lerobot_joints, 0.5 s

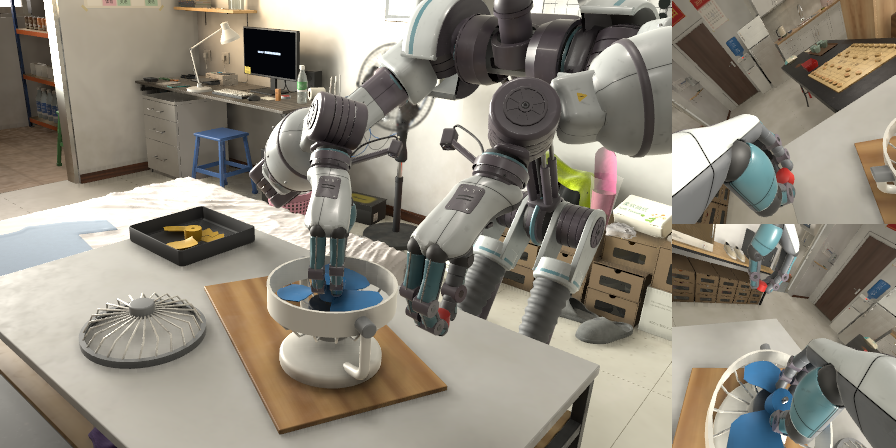R joints 74 23 -50 114 39 -91 29, 667 55 162, -3 -3 -100, 83 56 -4, 31, tips 23 32 153, 34 83 155, 9 83 154. L joints 140 62 -123 115 59 -57 69, 730 307 225, 1 1 -100, -100 -7 -1, 16, tips 21 -38 152, 33 -75 154, 9 -74 154. Torso joints 449. Camera 1283 684 586, -66 -66 -36, -72 70 3
{"right_j1.pos": 73.6, "right_j2.pos": 23.0, "right_j3.pos": -49.9, "right_j4.pos": 114.2, "right_j5.pos": 39.3, "right_j6.pos": -90.6, "right_j7.pos": 28.7, "right_grip.pos": 26, "right_thumb_x.pos": 23.2, "right_thumb_y.pos": 31.9, "right_thumb_z.pos": 152.9, "right_index_x.pos": 34.4, "right_index_y.pos": 83.4, "right_index_z.pos": 154.5, "right_middle_x.pos": 9.0, "right_middle_y.pos": 82.7, "right_middle_z.pos": 154.0, "left_j1.pos": 140.3, "left_j2.pos": 62.0, "left_j3.pos": -122.9, "left_j4.pos": 115.5, "left_j5.pos": 59.2, "left_j6.pos": -56.8, "left_j7.pos": 68.8, "left_grip.pos": 14, "left_thumb_x.pos": 21.4, "left_thumb_y.pos": -38.2, "left_thumb_z.pos": 152.2, "left_index_x.pos": 33.3, "left_index_y.pos": -75.0, "left_index_z.pos": 153.6, "left_middle_x.pos": 8.7, "left_middle_y.pos": -74.4, "left_middle_z.pos": 153.7, "t1.pos": 449.4}

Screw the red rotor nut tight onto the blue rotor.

{"right_j1.pos": 74.0, "right_j2.pos": 22.9, "right_j3.pos": -49.7, "right_j4.pos": 114.3, "right_j5.pos": 39.7, "right_j6.pos": -91.1, "right_j7.pos": 28.8, "right_grip.pos": 29, "right_thumb_x.pos": 23.4, "right_thumb_y.pos": 29.9, "right_thumb_z.pos": 153.1, "right_index_x.pos": 34.7, "right_index_y.pos": 85.7, "right_index_z.pos": 153.9, "right_middle_x.pos": 9.0, "right_middle_y.pos": 83.7, "right_middle_z.pos": 154.0, "left_j1.pos": 140.3, "left_j2.pos": 62.0, "left_j3.pos": -122.9, "left_j4.pos": 115.5, "left_j5.pos": 59.2, "left_j6.pos": -56.8, "left_j7.pos": 68.8, "left_grip.pos": 1, "left_thumb_x.pos": 22.5, "left_thumb_y.pos": -58.2, "left_thumb_z.pos": 146.2, "left_index_x.pos": 31.2, "left_index_y.pos": -63.5, "left_index_z.pos": 149.7, "left_middle_x.pos": 8.7, "left_middle_y.pos": -65.5, "left_middle_z.pos": 149.9, "t1.pos": 449.4}
